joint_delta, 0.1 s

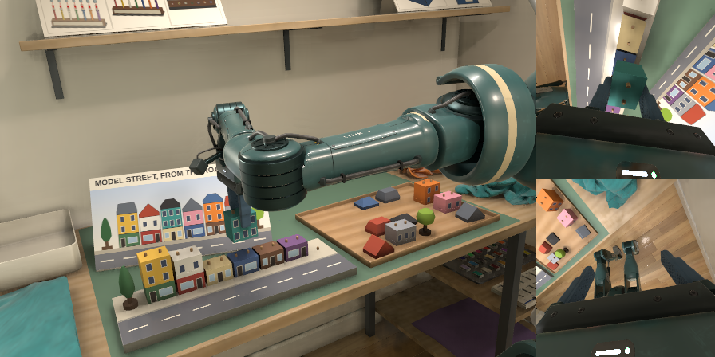R joints 137 66 -108 118 122 -98 60, 346 -262 1098, 1 12 -99, -12 -99 -12, 110. L joints 106 104 -102 102 87 -95 -75, 294 564 920, -1 0 -100, 96 29 -1, 43. Torso joints 350. Base. Camera -555 619 1290, 94 -13 -32, -16 -98 -7

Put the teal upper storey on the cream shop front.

L482518497451489523430490
